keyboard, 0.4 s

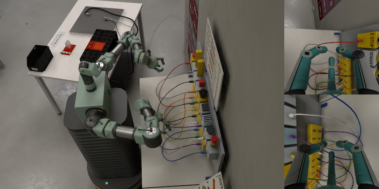R -10 1552 933, 58 75 -31, -65 66 38, 28, tips 0 -22 147, 19 11 147, -19 11 147. L -22 1507 1443, 56 75 34, 63 -66 41, 28, tips 0 22 147, 19 -11 147, -19 -11 147. Base. Camera 2553, -8 78 62, 99 11 0

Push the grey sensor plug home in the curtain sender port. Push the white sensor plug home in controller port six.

R> a20 r7 s91 i2 e11 j2 L> a22 f13 w17 k2 q10 j2
